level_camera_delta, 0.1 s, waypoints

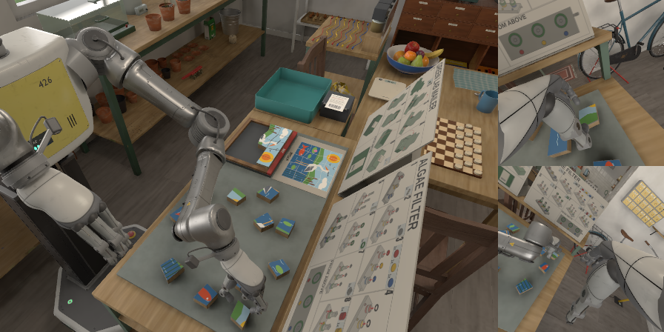R -272 492 320, 0 100 0, 89 0 -46, 104, tips 9 -10 133, 25 112 135, 7 113 135, -11 113 131. L -12 784 302, -12 96 -25, -90 0 43, 27, tips 15 -20 122, 17 -81 124, 7 -47 80, -11 -44 71. Base. Camera 835, 1 70 71, 100 -1 0

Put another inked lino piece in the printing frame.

R500500500500500500500 L500504496500499499501t500500500i500500500m500500500r500500500 B500500500
